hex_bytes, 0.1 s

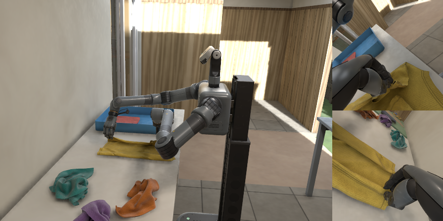R -340 756 1783, -1 100 -1, -28 -1 -96, 0, tips 17 47 119, 25 59 124, 6 58 124, -13 54 121. L -7 723 1690, 0 100 -1, -12 -1 -99, 0, tips 16 -51 119, 24 -56 125, 6 -53 124, -13 -50 121. Base. Camera 1605, 1 30 95, 100 -3 0

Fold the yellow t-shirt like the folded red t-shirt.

80F8287FF800800800FFF8008008008008008008008008008008008007FE8567F1800800800FFF800800800800800800800800800800800800800800800
